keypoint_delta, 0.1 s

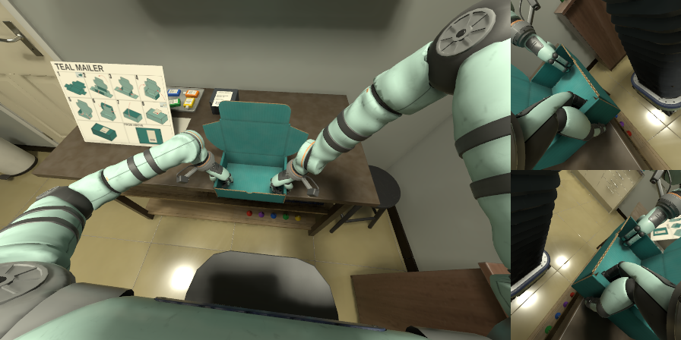R 91 541 258, 23 97 -5, -96 24 17, 6, tips 13 31 103, 17 48 103, 4 51 103. L -136 542 290, -24 97 3, -97 -24 5, 6, tips 13 -37 104, 18 -54 104, 3 -58 104. Base. Head 6 50. Camera 559, -1 84 54, 100 1 0

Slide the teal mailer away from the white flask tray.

R522503513495502501507499499t501512496i500496499m500501501 L524504512505501500492498500t501485493i500503499m500500500 B500500500
